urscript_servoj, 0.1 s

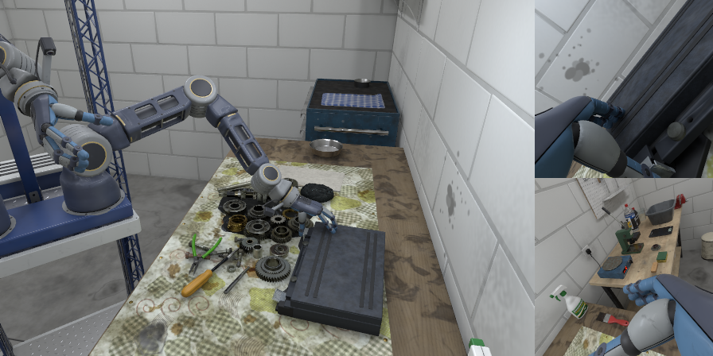R joints 15 -17 43 127 -30 6 133, 592 109 482, 50 77 -40, 75 -61 -25, 81, tips 13 -10 103, 18 89 104, 3 90 105, -11 90 102. L joints 99 74 51 100 8 -24 -67, 543 660 51, 25 20 -95, -73 -60 -32, 81, tips 13 9 104, 18 -87 105, 3 -89 105, -11 -88 102. Torso joints 628. Camera 1244 5 717, -73 50 -46, 56 83 0
servoj([0.2677, -0.3035, 0.7425, 2.2230, -0.5317, 0.1007, 2.3155]) # right
rq_move(0) # right
set_thumb([0.013, -0.010, 0.103]) # right
set_index([0.018, 0.089, 0.104]) # right
set_middle([0.003, 0.090, 0.105]) # right
set_ring([-0.011, 0.090, 0.102]) # right
servoj([1.7363, 1.2879, 0.8874, 1.7395, 0.1314, -0.4117, -1.1637]) # left
rq_move(0) # left
set_thumb([0.013, 0.009, 0.104]) # left
set_index([0.018, -0.087, 0.105]) # left
set_middle([0.003, -0.089, 0.105]) # left
set_ring([-0.011, -0.088, 0.102]) # left
set_torso([0.628])

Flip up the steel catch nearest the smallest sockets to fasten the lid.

servoj([0.2722, -0.3034, 0.7467, 2.2236, -0.5324, 0.0989, 2.3170]) # right
servoj([1.6918, 1.2620, 0.8413, 1.7057, 0.2066, -0.3665, -1.1800]) # left
rq_move(32) # left
set_thumb([0.013, 0.008, 0.104]) # left
set_middle([0.003, -0.087, 0.105]) # left
set_ring([-0.010, -0.086, 0.102]) # left
